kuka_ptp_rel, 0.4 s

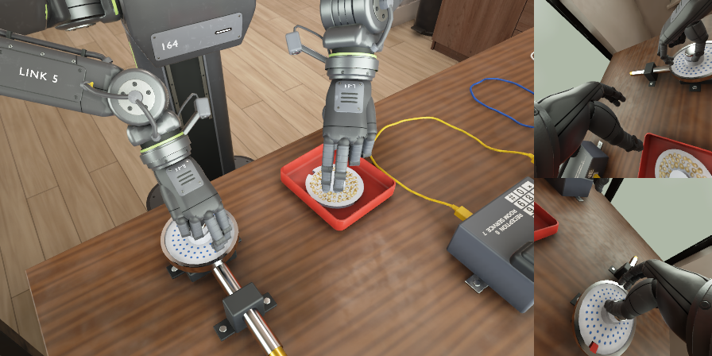R joints 115 46 -121 115 63 -54 71, 533 -149 83, 0 0 -100, 99 16 0, 35, tips 23 18 104, 20 66 106, 5 67 105, -8 34 55, -18 33 50. L joints 111 30 -106 96 86 -52 36, 566 33 153, 0 0 -100, -82 57 0, 70, tips 12 3 105, 20 -80 106, 5 -80 106, -8 -34 56, -18 -33 50. Torso joints 564. Camera 883 -217 538, -63 29 -72, 46 89 -4

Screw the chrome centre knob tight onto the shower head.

R: PTP_REL {A1 2.67, A2 3.41, A3 -1.53, A4 8.31, A5 -2.69, A6 -2.52, A7 4.56}
R: GRIP(26.8)
R: SET_thumb({thumb_x -5.8, thumb_y -4.2, thumb_z 0.8})
L: PTP_REL {A1 0.20, A2 0.17, A3 0.02, A4 0.42, A5 -0.13, A6 -0.07, A7 0.29}
